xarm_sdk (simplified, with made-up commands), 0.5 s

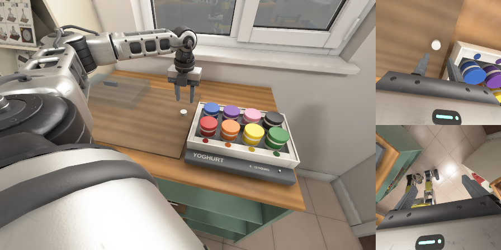R 310 -290 285, 0 0 -100, 0 -100 0, 110. L 427 412 105, -1 0 -100, 52 -85 0, 44. Base. Head 46 45. Camera 97 58 445, 49 50 -71, 72 -70 0
right.set_servo_cartesian([309.9, -289.8, 284.8, -180.0, -0.1, 0.0])
right.set_gripper_position(850)
left.set_servo_cartesian([426.8, 412.3, 104.8, -179.9, 0.5, 31.6])
left.set_gripper_position(341)
base.move(0.0, 0.0, 0.0)
head.move(45.7, 45.3)

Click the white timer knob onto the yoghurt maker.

right.set_servo_cartesian([310.0, -289.4, 284.9, -180.0, -0.1, 0.0])
left.set_servo_cartesian([429.6, 425.9, 54.8, -179.9, 0.2, 31.7])
